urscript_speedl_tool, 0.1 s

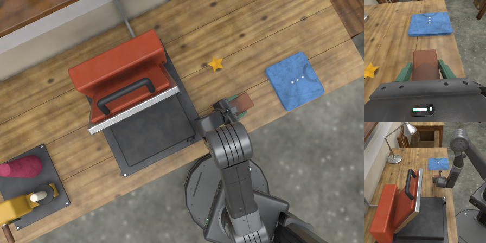R 232 1215 169, 68 60 41, 51 0 -86, 69. Camera 1281, -1 100 8, 100 1 0

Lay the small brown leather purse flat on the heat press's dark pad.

speedl(in_tool([-0.036, -0.103, -0.204, 0.36, 0.01, -0.27]), a=5)
rq_move(118)
